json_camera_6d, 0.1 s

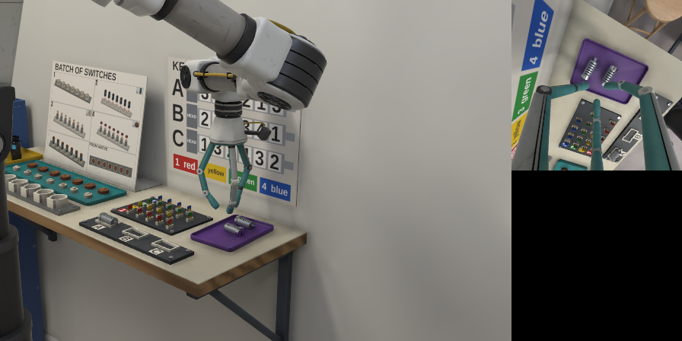R -64 77 1375, -3 96 29, -69 19 -70, 35, tips 0 -24 199, 20 12 199, -21 12 199. Camera 524, 3 -96 -28
{"arm": {"position": [-0.064, 0.077, 1.375], "rotation": [0.727, 0.216, -0.652, -0.686, 0.191, -0.702], "gripper": 0.035, "thumb": [0.000, -0.024, 0.199], "index": [0.020, 0.012, 0.199], "middle": [-0.021, 0.012, 0.199]}}

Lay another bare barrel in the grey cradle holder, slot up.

{"arm": {"position": [-0.032, 0.085, 1.379], "rotation": [0.715, 0.221, -0.664, -0.699, 0.186, -0.691], "gripper": 0.036, "thumb": [0.000, -0.025, 0.199], "index": [0.021, 0.012, 0.199], "middle": [-0.020, 0.012, 0.200]}}
